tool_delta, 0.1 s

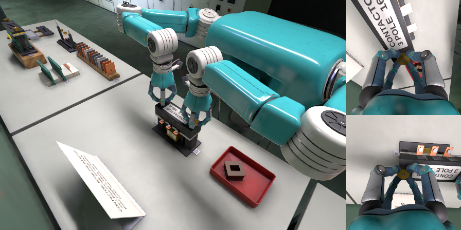R -25 440 528, 0 100 1, 7 1 -100, 20, tips 0 -17 122, 17 0 122, 0 17 122, -17 0 122. L 85 443 422, 0 100 0, 38 0 93, 20, tips 0 16 122, 16 0 122, 0 -17 122, -17 0 123. Base. Camera 588, 2 70 71, 100 -3 0

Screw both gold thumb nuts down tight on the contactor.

R500500499500501559485t500508496i488500494m500489495r511500494 L500500499501500559485t500487493i482500489m500518490r519500489 B500500500
